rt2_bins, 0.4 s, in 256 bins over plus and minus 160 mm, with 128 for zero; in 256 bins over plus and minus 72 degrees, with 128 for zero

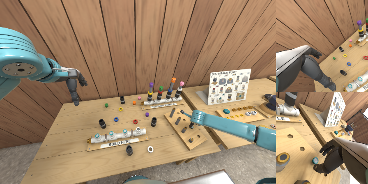R 377 -469 74, 0 1 -100, 34 -94 -1, 45, tips 15 17 124, 22 77 125, 4 76 125. L 441 172 439, 0 0 -100, -100 0 0, 96, tips 15 12 123, 21 -106 124, 4 -106 125. Base. Camera 122 -14 702, 72 -13 -68, -17 -98 0

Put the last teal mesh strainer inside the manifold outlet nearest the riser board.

0 128 128 118 128 128 128 163 128 132 128 128 124 128 128 125 128 128 128 128 128 128 128 0 128 128 128 128 128 128 128 128 128 128 128 128
